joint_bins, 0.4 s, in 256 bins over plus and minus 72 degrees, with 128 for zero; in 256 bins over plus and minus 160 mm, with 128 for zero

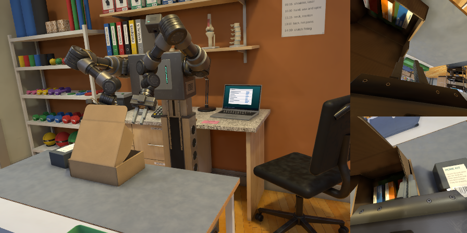R joints 107 5 -128 121 -75 -48 35, 568 -132 169, 77 -3 -64, -7 -100 -4, 2. L joints 122 6 -126 131 -69 -32 47, 529 132 233, 68 2 -73, -20 97 -15, 26. Torso joints 744. Base. Camera 1538 858 546, -86 -46 -24, -45 89 -7

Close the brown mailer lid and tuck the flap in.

128 128 128 128 128 128 128 0 137 141 141 116 130 166 148 61 128 128 128 128
